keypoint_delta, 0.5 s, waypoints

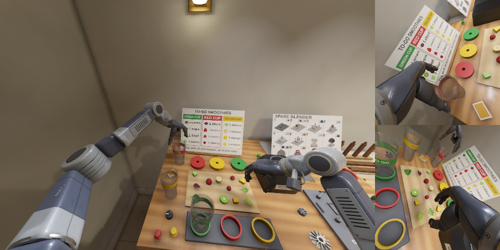R 279 456 317, 0 100 0, -64 0 77, 49, tips 15 14 124, 24 79 125, 6 79 125, -10 40 66, -22 39 60. L -53 427 580, 0 100 0, -77 0 -64, 96, tips 15 12 123, 24 -104 125, 6 -106 125, -10 -40 66, -22 -39 60. Base. Camera 613, 0 50 87, 100 0 0

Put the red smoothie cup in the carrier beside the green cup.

R500500500497500504503500497t500500500i499500500m500500500l500500500 L501543501518499514482500484t500482501i500512501m500515500r500500500l500500500 B500500500
